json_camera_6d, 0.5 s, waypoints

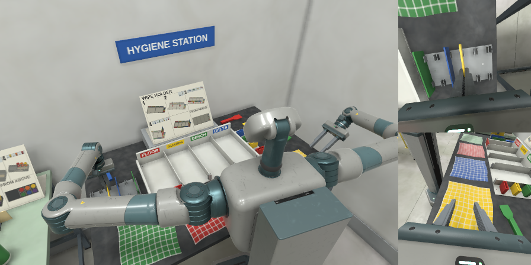R 654 92 1273, -67 73 13, -44 -53 73, 54. L -471 286 1179, 4 80 60, -90 29 -34, 3. Base. Camera 982, -4 -80 -60
{"right": {"position": [0.654, 0.092, 1.273], "rotation": [-0.605, -0.429, -0.671, -0.436, -0.526, 0.730], "gripper": 0.054}, "left": {"position": [-0.471, 0.286, 1.179], "rotation": [0.444, 0.526, -0.725, -0.895, 0.293, -0.336], "gripper": 0.003}, "base": [0.000, 0.000, 0.000]}

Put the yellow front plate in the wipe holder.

{"right": {"position": [0.654, 0.092, 1.273], "rotation": [-0.605, -0.431, -0.670, -0.436, -0.524, 0.731], "gripper": 0.054}, "left": {"position": [-0.411, 0.242, 1.157], "rotation": [0.652, 0.434, -0.622, -0.757, 0.417, -0.502], "gripper": 0.000}, "base": [0.000, 0.000, 0.000]}
